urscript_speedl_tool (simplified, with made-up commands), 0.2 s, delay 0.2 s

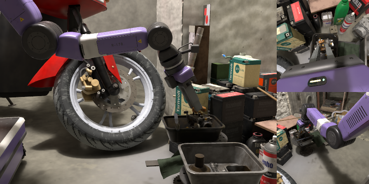R 183 263 897, 47 87 16, 32 0 -95, 23. Camera 543, 0 23 97, 100 1 0

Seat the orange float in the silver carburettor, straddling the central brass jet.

speedl(in_tool([-0.009, 0.004, 0.016, 0.00, 0.00, 0.00]), a=5)
rq_move(254)
